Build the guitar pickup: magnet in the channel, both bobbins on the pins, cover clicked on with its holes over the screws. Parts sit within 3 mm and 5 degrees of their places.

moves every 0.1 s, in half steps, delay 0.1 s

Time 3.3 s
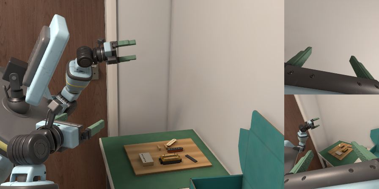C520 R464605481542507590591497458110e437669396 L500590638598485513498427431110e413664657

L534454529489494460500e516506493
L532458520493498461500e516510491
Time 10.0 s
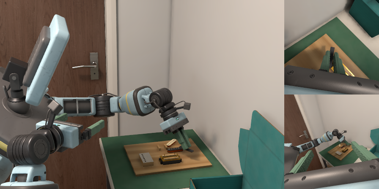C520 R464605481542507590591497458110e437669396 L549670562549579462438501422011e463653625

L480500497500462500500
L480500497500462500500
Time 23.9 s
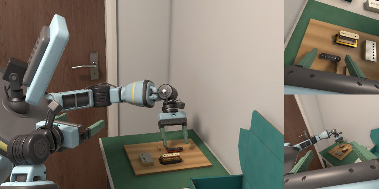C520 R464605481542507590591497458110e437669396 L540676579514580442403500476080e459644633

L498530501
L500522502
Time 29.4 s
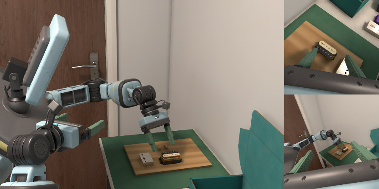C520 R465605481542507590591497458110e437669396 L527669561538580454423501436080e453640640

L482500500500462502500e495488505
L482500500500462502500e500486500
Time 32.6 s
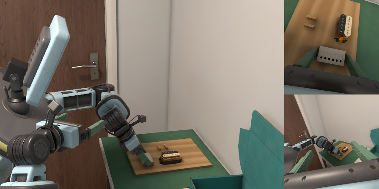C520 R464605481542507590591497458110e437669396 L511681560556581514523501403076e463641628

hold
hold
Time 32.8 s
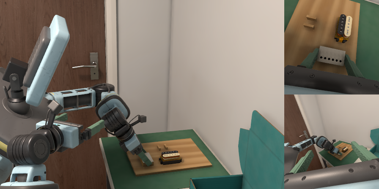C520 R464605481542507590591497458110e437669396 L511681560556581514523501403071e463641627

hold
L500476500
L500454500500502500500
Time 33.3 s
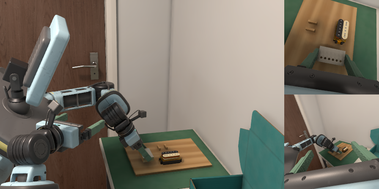C520 R464605481542507590591497458110e437669396 L511675560557581513522501402071e463639628

L516468504498532500500e476484531
L518484504498536500500
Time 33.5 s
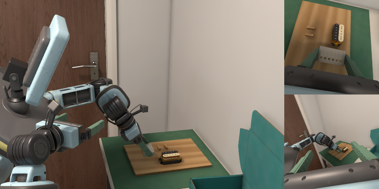C520 R464605481542507590591497458110e437669396 L513670560557582507511501401071e462636630

L518494502500538500500
L518498502500538500500
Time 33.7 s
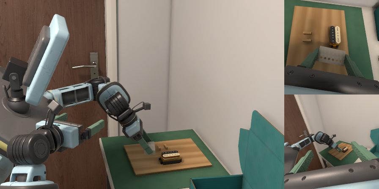C520 R464605481542507590591497458110e437669396 L515669560558582499498500400071e459635633

L518498502500538500500
L518500504498538500500
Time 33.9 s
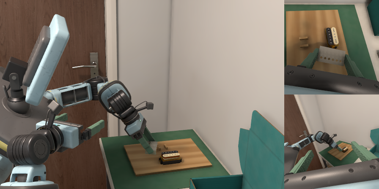C520 R464605481542507590591497458110e437669396 L517668561557582491483501401071e456636636

L518500504498540500500
L518500504500540498500
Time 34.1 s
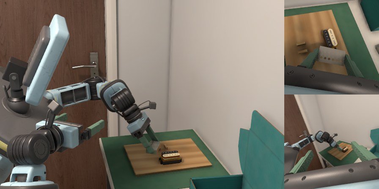C520 R464605481542507590591497458110e437669396 L518669561555582482469500405071e454636638

L519500505500538498500
L518500502500538500500e492498508
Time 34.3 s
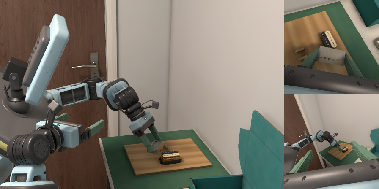C520 R464605481542507590591497458110e437669396 L520669561552581474455501411071e452637640

L518498502500538500500
L518498502500538500500
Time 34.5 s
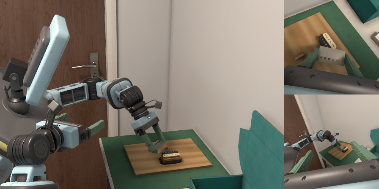C520 R464605481542507590591497458110e437669396 L522669562548582467443500418071e451637641

L519498505500538500500
L518502504500538500500
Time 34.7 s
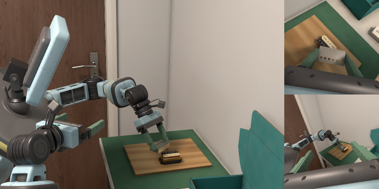C520 R464605481542507590591497458110e437669396 L524668562542582461432500427071e451637642

L518500502500540498500
L518498502500540498500
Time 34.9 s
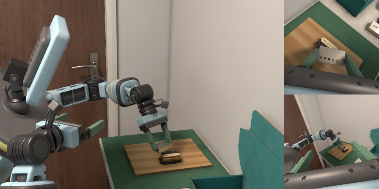C520 R464605481542507590591497458110e437669396 L526669563536582455422500437071e452638641

L518500504500538500500
L518500504500538500500
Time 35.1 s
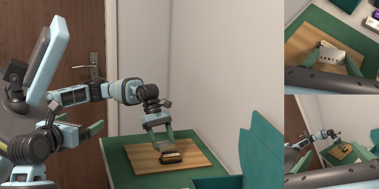C520 R464605481542507590591497458110e437669396 L528668563529582450414501450071e453639639

L518502504500536500500
L516502502500532500500
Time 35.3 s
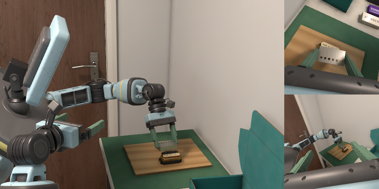C520 R464605481542507590591497458110e437669396 L530668563522582446407500462071e455640637

L510504500500522498500
L506508501500512498500
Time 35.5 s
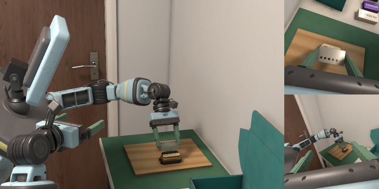C520 R465605481542507590591497458110e437669396 L532669564516581444404500473071e458640634

L502506500500506500500
hold
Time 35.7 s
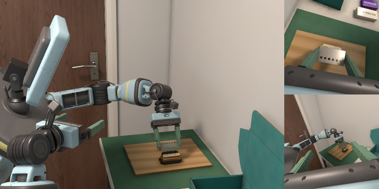C520 R464605481542507590591497458110e437669396 L532670564514581444403501476071e459641633

L500500500
hold
L500500500
L502502492
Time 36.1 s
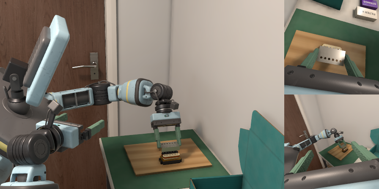C520 R464605481542507590591497458110e437669396 L532670564514582444403500477071e459641633

L504504482
L505506479
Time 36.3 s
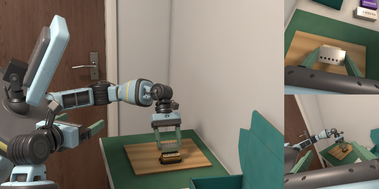C520 R464605481542507590591497458110e437669396 L533670563514582444403500477071e459641632

L505506481
L505506489
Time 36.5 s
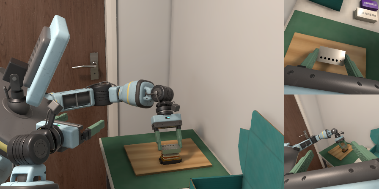C520 R465605481542507590591497458110e437669396 L533671560514582444403500477071e460641631

L503508497
L500512500
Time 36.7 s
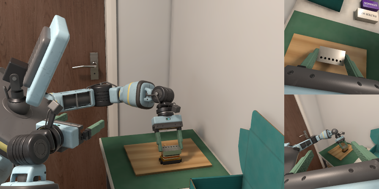C520 R464605481542507590591497458110e437669396 L534671559514582444403500477071e461642630

L500512500e497494503
L500510500e498498501
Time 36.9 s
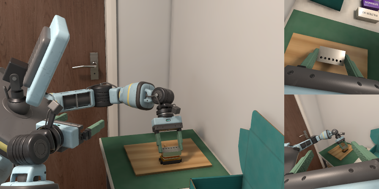C520 R464605481542507590591497458110e437669396 L533673559514582444403500477071e461642630

L500508500e500502500
hold
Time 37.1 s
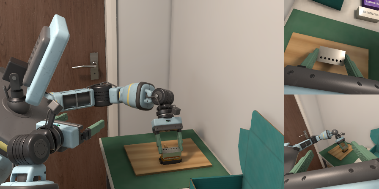C520 R464605481542507590591497458110e437669396 L533674559514582444403500477071e461642630

hold
hold
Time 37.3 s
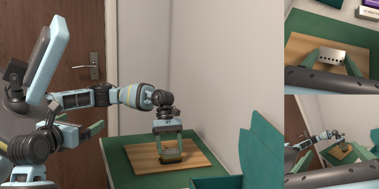C520 R465605481542507590591497458110e437669396 L534674559514582444403500477071e461642630

hold
L500504500
L500510500
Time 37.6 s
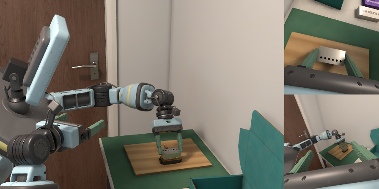C520 R464605481542507590591497458110e437669396 L533674559514582444403500477071e461642630

L500512500
L500510502
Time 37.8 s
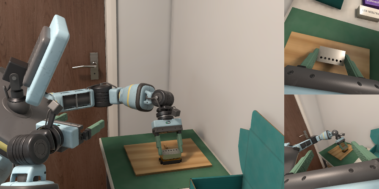C520 R464605481542507590591497458110e437669396 L533675559514582444403500477071e461642630

L500512502
L500518500
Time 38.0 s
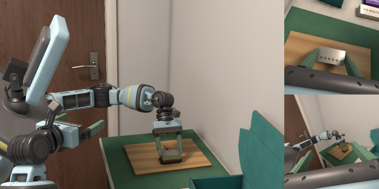C520 R464605481542507590591497458110e437669396 L534676559514581444403500477071e461643631

L500524500501500502500
L500530500
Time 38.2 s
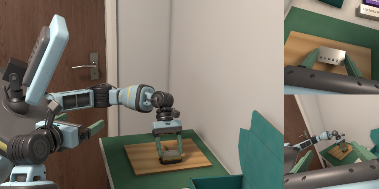C520 R464605481542507590591497458110e437669396 L533676559514581444403501477071e460643631

L500532500
L500530500
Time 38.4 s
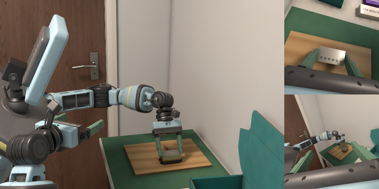C520 R464605481542507590591497458110e437669396 L534676559514581443403501477071e460643631

L500522500
L500512502
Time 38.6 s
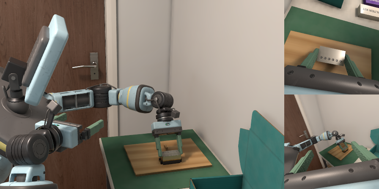C520 R464605481542507590591497458110e437669396 L533677559514581443403501477071e460643631

L500502500
L500494500
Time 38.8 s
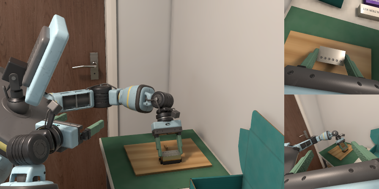C520 R464605481542507590591497458110e437669396 L533677559514581444403501477071e461643631

L500492500
hold
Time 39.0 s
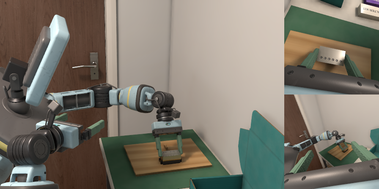C520 R465605481542507590591497458110e437669396 L533676559513582444403500477071e461643630

hold
hold
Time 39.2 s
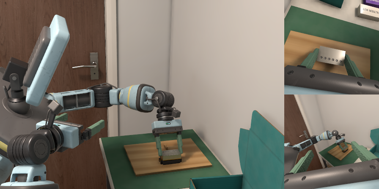C520 R465605481542507590591497458110e437669396 L533676559513582444403500477071e461643630

L500502502
L500506502500500500517
hold
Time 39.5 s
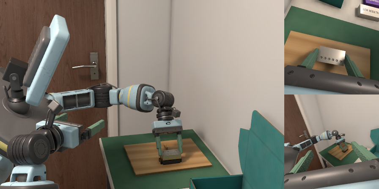C520 R465605481542507590591497458110e437669396 L533676559513582444403500477071e461643630

L500504500
hold
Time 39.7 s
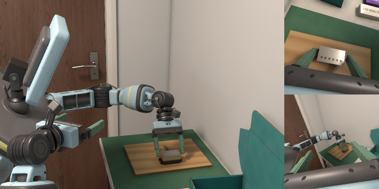C520 R464605481542507590591497458110e437669396 L533676559513582444403500477088e461643630

L500498500
L500480500
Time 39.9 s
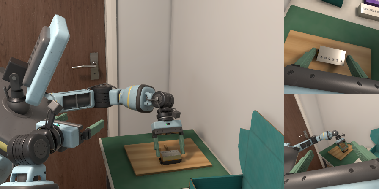C520 R464605481542507590591497458110e437669396 L533677559513582444403500477088e461643630

L496460501
L477446503
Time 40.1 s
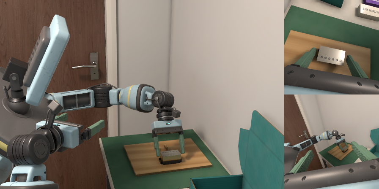C520 R465605481542507590591497458110e437669396 L533675559513582444403500477088e461642630

L455438506
L437436508
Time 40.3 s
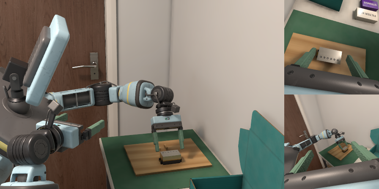C520 R465605481542507590591497458110e437669396 L531669559513582444403500477088e460640631

L428440508
L433448507
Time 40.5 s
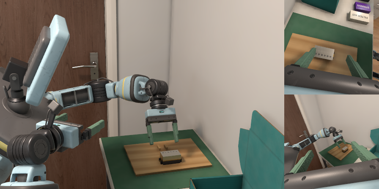C520 R464605481542507590591497458110e437669396 L525662560514582444403500477088e457638635

L443456507
L460470505
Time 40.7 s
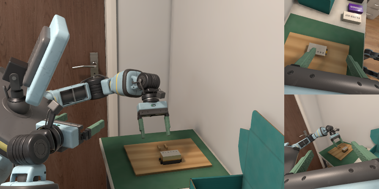C520 R464605481542507590591497458110e437669396 L517656561514582444403500476088e453636639

L475480502e487486511
L487492501
